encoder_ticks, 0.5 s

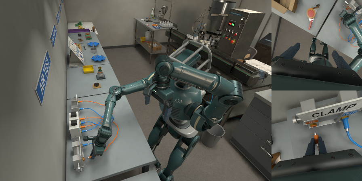R joints 87 15 -101 67 -113 70 75, 635 -98 53, 40 -12 -91, -28 -96 1, 12. L joints 160 17 -130 70 -28 107 -142, 393 139 501, 0 0 -100, 0 -100 0, 110. Torso joints 400. Base. Camera 777 482 952, -50 -64 -58, -81 59 5
3036,2219,897,2806,767,2846,2898,12,3867,2243,571,2846,1734,3269,434,110,400,0,0,2048

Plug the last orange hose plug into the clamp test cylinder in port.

3034,2214,894,2797,762,2844,2902,0,3867,2244,571,2846,1734,3269,434,110,400,0,0,2048
